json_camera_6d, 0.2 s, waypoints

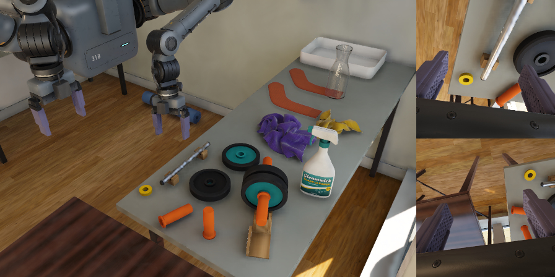R -360 -47 922, 3 81 59, 59 -49 65, 94. L -117 -19 1203, 6 92 39, 88 14 -45, 94. Base. Camera 826, -3 -81 -59
{"right": {"position": [-0.360, -0.047, 0.922], "rotation": [-0.810, -0.330, 0.486, 0.586, -0.490, 0.645], "gripper": 0.094}, "left": {"position": [-0.117, -0.019, 1.203], "rotation": [0.471, -0.371, 0.800, 0.880, 0.141, -0.453], "gripper": 0.094}, "base": [0.000, 0.000, 0.000]}

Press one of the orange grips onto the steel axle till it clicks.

{"right": {"position": [-0.360, -0.046, 0.922], "rotation": [-0.810, -0.330, 0.486, 0.586, -0.491, 0.645], "gripper": 0.094}, "left": {"position": [-0.103, -0.015, 1.205], "rotation": [0.533, -0.417, 0.736, 0.829, 0.082, -0.554], "gripper": 0.094}, "base": [0.000, 0.000, 0.000]}
